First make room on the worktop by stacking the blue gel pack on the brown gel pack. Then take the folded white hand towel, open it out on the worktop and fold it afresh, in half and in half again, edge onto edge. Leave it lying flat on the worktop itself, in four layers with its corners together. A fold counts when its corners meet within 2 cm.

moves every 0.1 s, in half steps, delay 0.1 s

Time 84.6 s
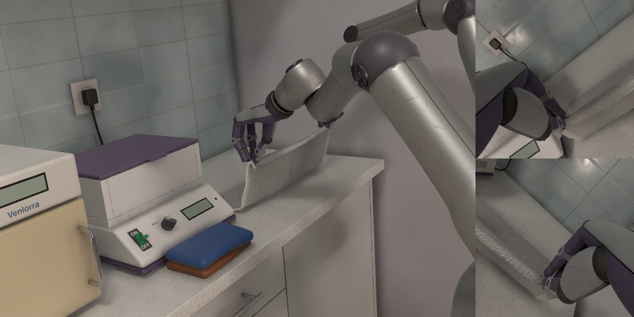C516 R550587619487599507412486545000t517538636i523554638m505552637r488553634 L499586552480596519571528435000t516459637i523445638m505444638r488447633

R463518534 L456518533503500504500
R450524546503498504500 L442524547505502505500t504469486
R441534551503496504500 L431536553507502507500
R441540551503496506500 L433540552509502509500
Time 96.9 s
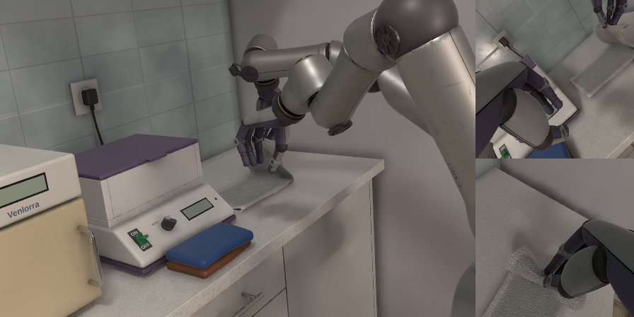C516 R506591607469595491559527577000t517542637i523558638m505557638r488553634 L505581518484597520560526424026t517470636i524427638m506427637r486426633

R444530434479498511500
R446540435481498509500
R448546437483498507500
R456552446488498504500
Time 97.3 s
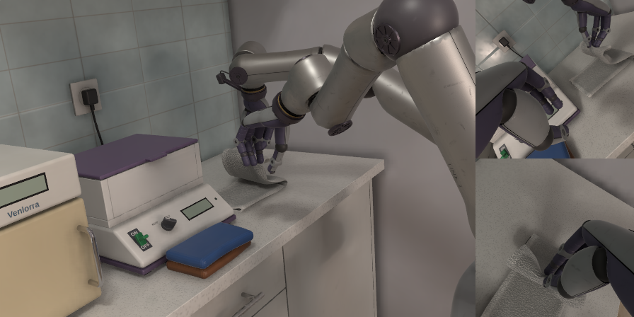C516 R494596591462590478555541573000t517542637i523558638m506556638r488553634 L505581518484597520560526424026t517470636i524427638m505427637r486426633

R463554455492498501500
R473550468494498499500
R481544479495496497500
R488532488497496496500
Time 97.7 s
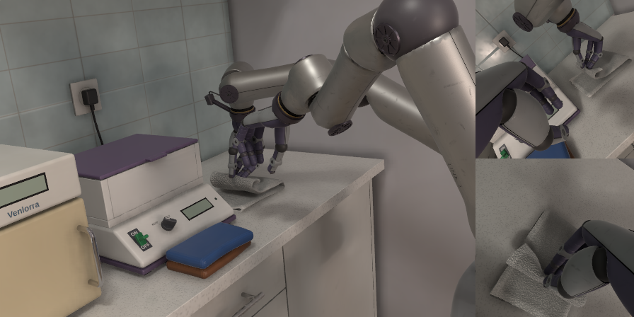C516 R486608581461588471554547570000t517542637i523558638m505556638r488553634 L505581518484597520560526424026t517470636i524427638m506427637r486426633

R493520493
hold
hold
R500500500
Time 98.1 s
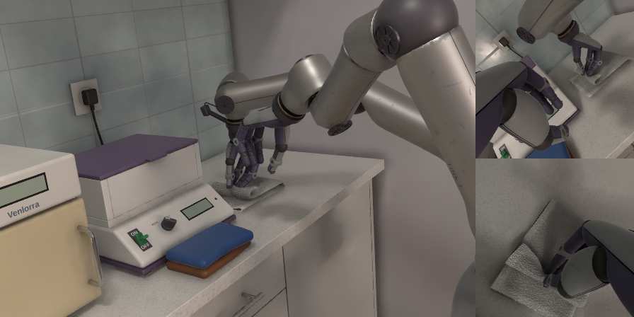C516 R484613579463588470553547571000t517542637i523558638m505556638r488553634 L505581518484597520560526424026t517470636i524427638m506427637r486426633

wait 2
Rt502521491i499489495m500497497r499506500
Rt501501497i501506499m500509499r499513500
Rt500487499i501515500m500516500r499516500
Rt500484500i502517499m500513499r498517500
Rt499484501i501513500m500512500
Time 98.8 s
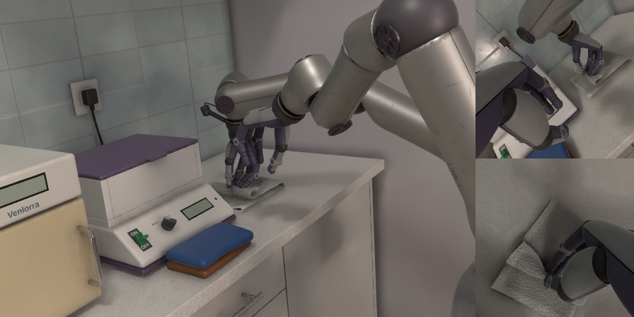C516 R484613579463588470553547571008t517540635i524564638m506565637r487564634 L505581518484597520560526424026t517470636i524427638m505427637r486426633

Rt500494501i500505500m500506500r499507500
Rt500499500
R500498500
R500490500t500501500
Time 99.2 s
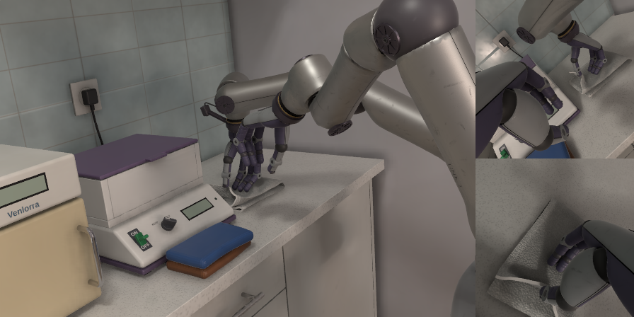C516 R484613579463588470553547571033t517526637i525576638m505576637r486576634 L505581518484597520560526424026t517470636i524427638m505427637r486426633

R500478500
R502460500
R506446499500500498500
R518440501506502497500
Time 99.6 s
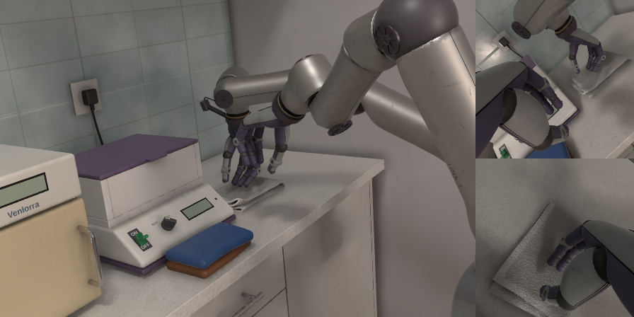C516 R484608579463588470553547571033t517527637i525576638m506576637r486577634 L505581518484597520560526424026t517470636i524427638m505427637r486426633

R535442501512502496500
R555438502515500494500
R565444502515500492500
R575452503512498488500
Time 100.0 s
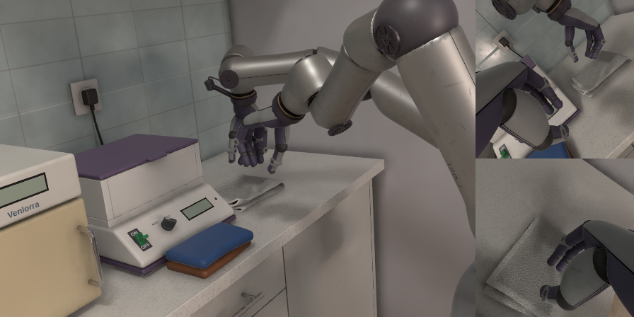C516 R491595579466591476555540573033t517527637i525576638m506576637r486577634 L505581518484597520560526424026t517470636i524427638m505427637r486426633

R575460501510494486500
R561470499506494487500
R542478500505496491500
R520490501
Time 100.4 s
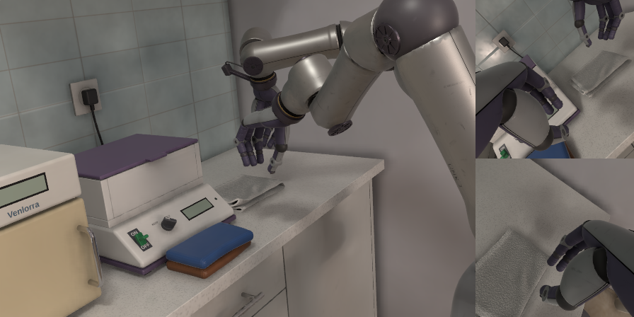C516 R506586580474595483556529578033t517527637i525576638m506576637r486577634 L505581518484597520560526424026t517470636i524427638m505427637r486426633

hold
hold
hold
R484512500496500503500
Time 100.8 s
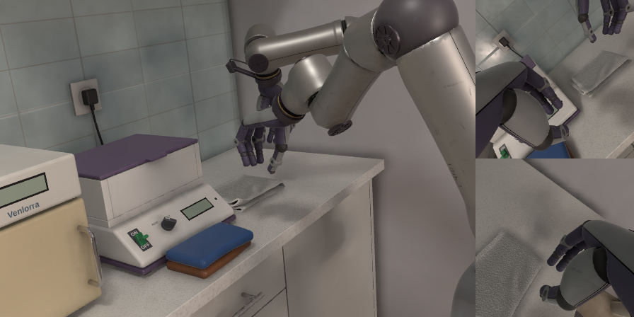C516 R509585580476596484556528578033t517527637i525576638m505576637r486577634 L505581518484597520560526424026t517470636i524427638m505427637r486426633

R464522499495502507500
R445536500494504513500
R433542500492506517500
R425548501490506518500
